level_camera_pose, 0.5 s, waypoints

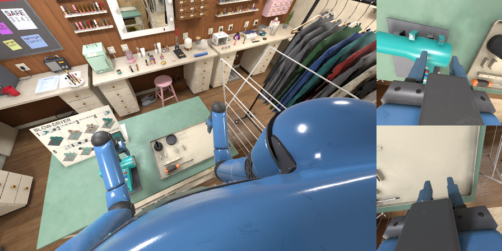R 164 738 457, 0 100 0, 90 0 43, 34. L -388 721 270, -2 100 4, 91 0 41, 50. Base. Camera 860, 0 83 56, 100 0 0
R541685364500600500590500543034 L403680318498600504591500541050 B500500500

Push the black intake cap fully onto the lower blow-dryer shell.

L441690342500600502598500522094
